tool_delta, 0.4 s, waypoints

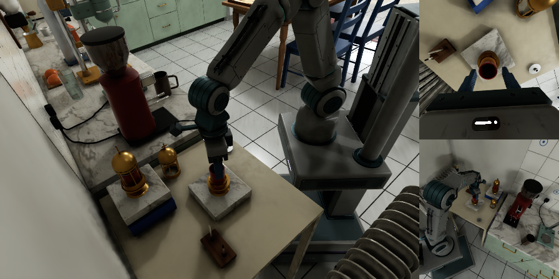R -28 511 441, 0 100 -1, -17 1 99, 58. Base. Camera 1441, -6 68 73, 100 9 0

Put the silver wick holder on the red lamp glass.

R477566484500500500500 B500500500
